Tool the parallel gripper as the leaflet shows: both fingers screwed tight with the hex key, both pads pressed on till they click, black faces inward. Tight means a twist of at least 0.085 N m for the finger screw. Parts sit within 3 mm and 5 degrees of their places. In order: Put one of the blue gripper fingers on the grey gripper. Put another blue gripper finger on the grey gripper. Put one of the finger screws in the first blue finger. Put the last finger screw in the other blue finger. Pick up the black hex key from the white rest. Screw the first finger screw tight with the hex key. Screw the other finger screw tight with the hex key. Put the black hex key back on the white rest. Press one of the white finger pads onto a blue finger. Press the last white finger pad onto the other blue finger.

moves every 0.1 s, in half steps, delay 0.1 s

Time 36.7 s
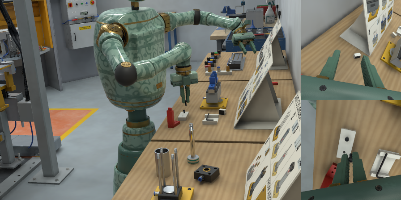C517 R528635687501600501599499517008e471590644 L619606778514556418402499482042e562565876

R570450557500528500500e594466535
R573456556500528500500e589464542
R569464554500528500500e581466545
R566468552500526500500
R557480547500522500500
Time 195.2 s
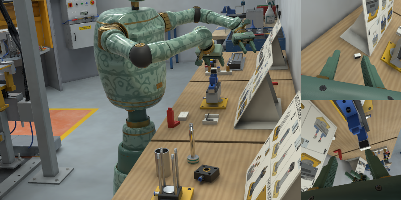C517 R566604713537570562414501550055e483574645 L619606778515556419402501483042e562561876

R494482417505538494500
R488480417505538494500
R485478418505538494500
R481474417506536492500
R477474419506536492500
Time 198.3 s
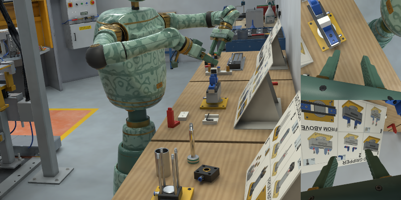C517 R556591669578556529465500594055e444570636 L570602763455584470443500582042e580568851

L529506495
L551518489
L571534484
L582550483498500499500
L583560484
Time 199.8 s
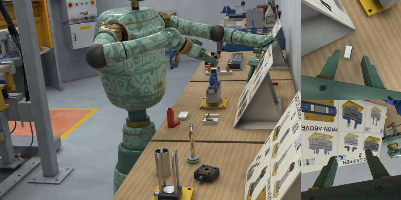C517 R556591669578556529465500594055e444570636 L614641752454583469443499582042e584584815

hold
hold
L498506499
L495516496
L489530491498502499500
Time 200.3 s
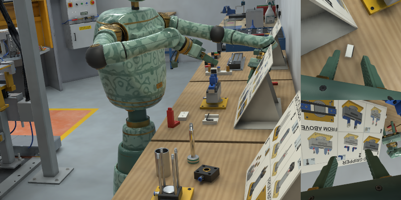C517 R556591669578556529465500594055e444570636 L614642752455584469443500582042e584584815

L486540489
L487538487
L487534490501500498500
L491524493
L492514497
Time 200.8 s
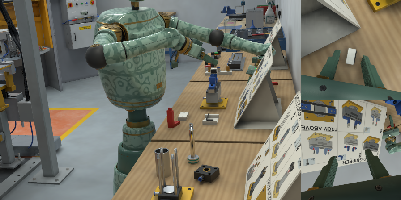C517 R556591669578556529465500594055e444570636 L611651749455584469444500583042e582589812

hold
hold
L500500500
hold
hold
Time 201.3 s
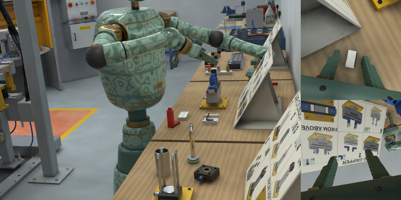C517 R556591669578556529465500594055e444570636 L610653748456584469444500583042e582590812

L497498500500500500460
L497498500500500500460
L497500500500500500469
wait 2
L499498502
L499490502
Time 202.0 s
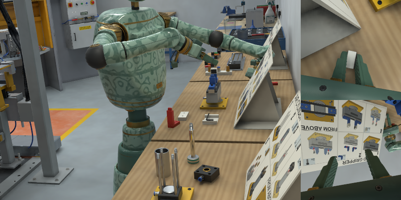C517 R556591669578556529465500594055e444570636 L610653748456584469444500583016e582590812

L500480500
L500462500
L498444499
L499428502499502502500
L499420502
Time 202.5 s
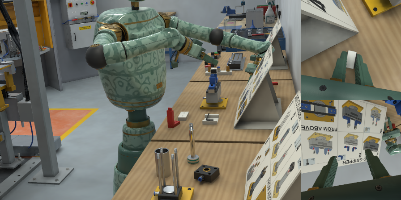C517 R556591669578556529465500594055e444570636 L610646748456584469444501583016e583587815

L497418500
L497416500
L498416499
L500414500
L497416500
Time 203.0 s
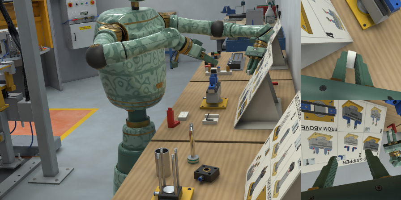C517 R556591669578556529465500594055e444570636 L610624748456584469444501583016e585577819

L497416500
L497420500
L500428500
L500446500
L500466500
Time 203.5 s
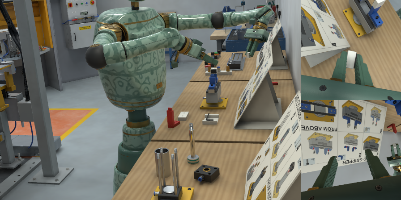C517 R556591669578556529465500594055e444570636 L610602748456584470444501583016e587566819

L499484502
hold
hold
hold
hold
L491494495499504502500
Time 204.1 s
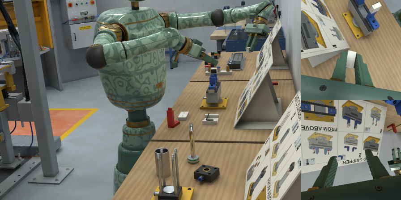C517 R556591669578556529465500594055e444570636 L610598748455584470445501583016e587563819

L479488488499510502500
L458486475500520500500
L440488463502528501500
L426494455502532501500
L421502451500534500500
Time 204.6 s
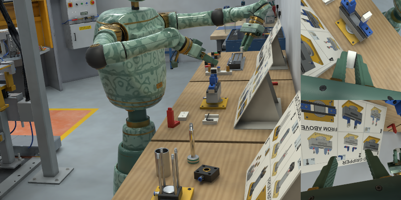C517 R556591669578556529465500594055e444570636 L600596742450584478459500591016e586562815

L420510450500536500500
L418516452499536502500e493518444
L420520453499536502500e490522441
L421524451500536500500
L423528453500536500500
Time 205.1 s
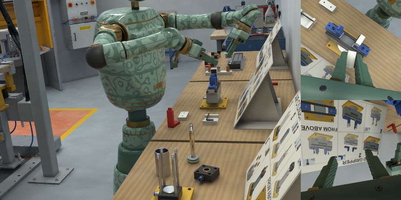C517 R556591669578556529465500594055e444570636 L578600729446584495492500600016e585565801

L426532455500534500500
L435536462499532502500
L448538469499530502500
L465532480500520500500
L481520488500512500500
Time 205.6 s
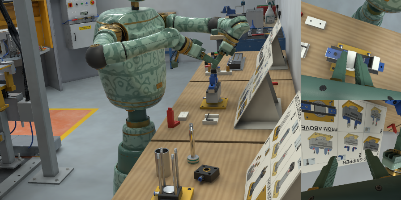C517 R556591669578556529465500594055e444570636 L561609719446583512522500598016e578569785

L491508495498506499500
L497502500
hold
hold
L500502500
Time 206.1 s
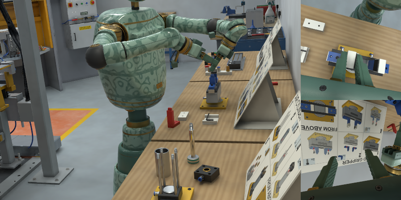C517 R556591669578556529465500594055e444570636 L560611718447584514525500597016e577571782

L500504500
L497508500501502498500
L497512500500502497500
L497516500498502499500
L499516502
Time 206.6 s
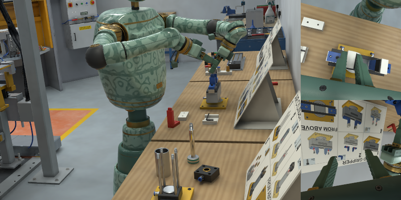C517 R556591669578556529465500594055e444570636 L559613718448584514526500597016e577572782

L500516500
L500514500
L500512500e497514498
hold
L500504503
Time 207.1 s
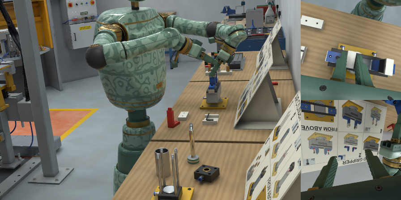C517 R556591669578556529465500594055e444570636 L559617718448584514527501596016e576575782

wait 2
L499508502
L500510500
L500514500
L500518500501500498500
L502518501
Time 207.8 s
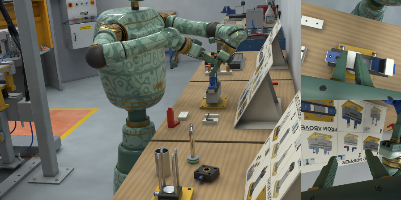C517 R556591670578556529465500594055e444570636 L559617718447584514527501596016e576575782

hold
L502512501
L502506501
L502498501
L500494500
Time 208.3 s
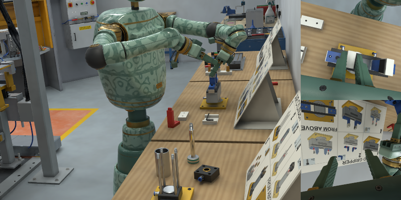C517 R556591669578556529465500594055e444570636 L559617718448584514527500596016e576575782

L500492500
hold
hold
L500496500500500500527
L499498502
hold
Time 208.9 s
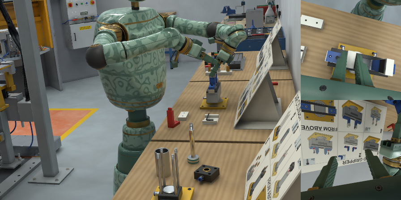C517 R556591669578556529465500594055e444570636 L559617718448584514527500596016e576575782

hold
L500494500
L500482500
L499464502500498500500
L502448504500496500500
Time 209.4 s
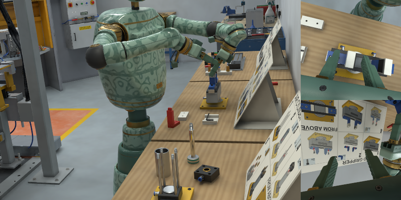C517 R556591669578556529465500594055e444570636 L559615718448584514527500596043e576574782

L512440514498484499500
L522438527497470498500
L530442549497456498500e537484589
L538448565497444498500
L542456576494438501500
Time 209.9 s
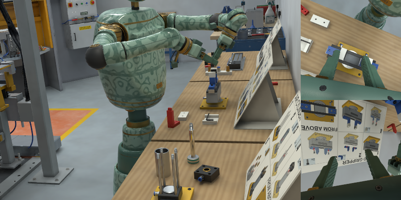C517 R556591669578556529465500594055e444570636 L564600723448586502506502600043e582566794

L541460580494438505500
L539464583494438508500
L539468586494440511500
L540472589492440514500e476512638
L540480589491442518500
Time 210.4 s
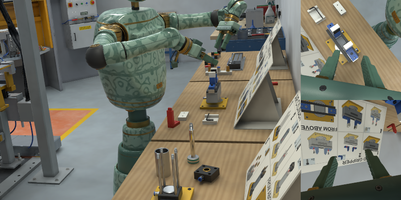C517 R556591669578556529465500594055e444570636 L575590744454583468450506587043e586564831

L537490582490444520500
L534498574490450520500
L524504554493464515500
L514506534495476509500
L506506515498488506500
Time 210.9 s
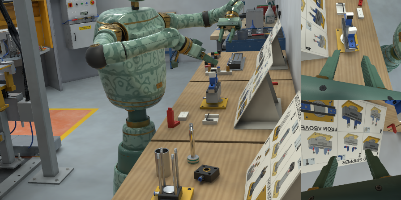C517 R556591670578556529465500594055e444570636 L584588765464572441416501554043e575567861

hold
hold
hold
hold
hold
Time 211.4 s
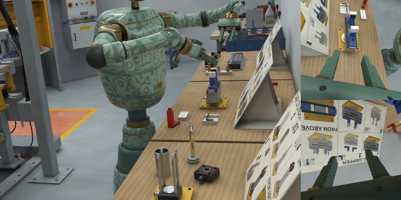C517 R556591669578556529465500594055e444570636 L585589766465571439413500549043e573568864

hold
hold
hold
hold
hold
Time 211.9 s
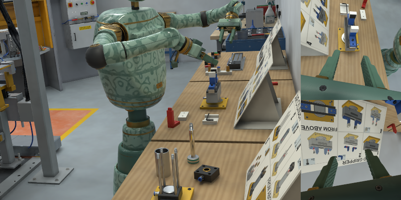C517 R556591669578556529465500594055e444570636 L585589766465571439413500549043e573568864

done
